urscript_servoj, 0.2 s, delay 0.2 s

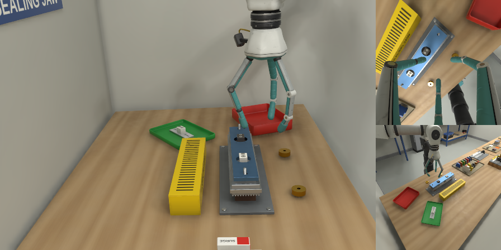R joints 85 63 -91 130 84 -87 -124, 458 -247 108, 0 0 -100, -98 -19 0, 75, tips 0 -44 199, 38 22 199, -38 22 199. Torso joints 413. Base. Camera 508 583 429, 13 -92 -36, -99 -12 -7
servoj([1.4841, 1.0984, -1.5847, 2.2676, 1.4648, -1.5226, -2.1627])
rq_move(145)
set_thumb([0.000, -0.044, 0.199])
set_index([0.038, 0.022, 0.199])
set_middle([-0.038, 0.022, 0.199])
set_torso([0.413])
set_base([0.000, 0.000, 0.0000])

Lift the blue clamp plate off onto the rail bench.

servoj([1.4714, 0.9382, -1.5829, 2.1321, 1.4580, -1.5182, -1.9918])
rq_move(144)
set_index([0.038, 0.023, 0.199])
set_middle([-0.039, 0.023, 0.199])
set_base([0.000, 0.000, -0.0001])
